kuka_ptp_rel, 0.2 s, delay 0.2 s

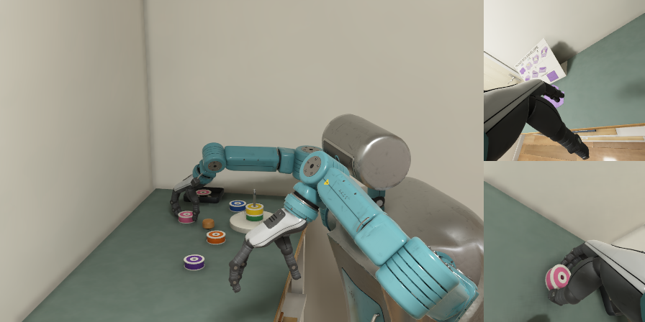R joints 94 104 -70 97 66 -71 52, 437 -675 21, 0 0 -100, 58 -81 0, 53, tips 15 13 124, 21 81 125, 4 81 126. L joints 147 44 -81 124 97 -98 80, 453 150 205, 0 0 -100, -100 0 0, 96, tips 15 12 123, 21 -106 124, 4 -106 125. Torso joints 123. Base. Camera 808 1217 773, -27 -92 -29, -96 28 -1

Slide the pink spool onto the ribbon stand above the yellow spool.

R: PTP_REL {A1 -0.06, A2 0.05, A3 -0.13, A4 0.05, A5 -0.02, A6 0.18, A7 0.09}
R: GRIP(44.5)
R: SET_thumb({thumb_x 0.0, thumb_y -3.4, thumb_z 0.0})
R: SET_index({index_x 0.0, index_y -3.1, index_z 0.0})
R: SET_middle({middle_x 0.0, middle_y 3.2, middle_z -1.0})
